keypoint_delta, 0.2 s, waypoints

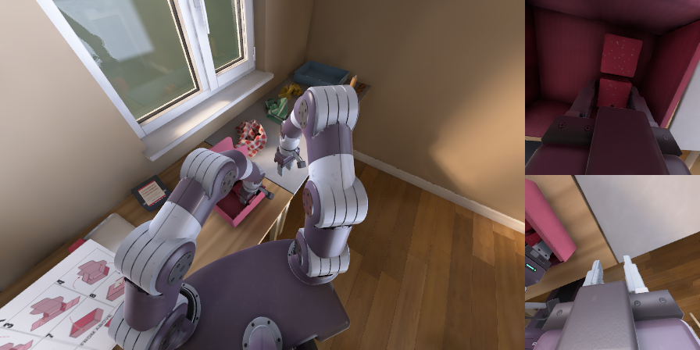R 98 615 474, 0 100 1, 77 -1 63, 40. L -66 713 395, -16 98 13, 64 1 77, 60. Base. Camera 1519, 0 81 59, 100 0 0

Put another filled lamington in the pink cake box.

R500500500 L496437495500500504496499496 B500500500
